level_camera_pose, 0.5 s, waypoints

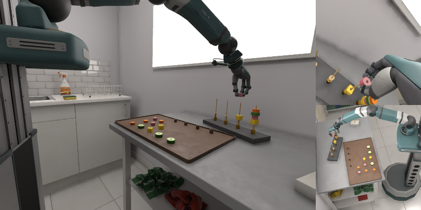R 397 53 720, -1 100 0, 95 1 32, 18, tips 15 31 124, 24 64 125, 7 64 125. Base. Camera 257, 0 16 99, 100 -2 0
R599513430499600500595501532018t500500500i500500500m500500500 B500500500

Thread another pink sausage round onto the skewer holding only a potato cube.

R602513430500600500595500531003t500506498i499497499m500497499
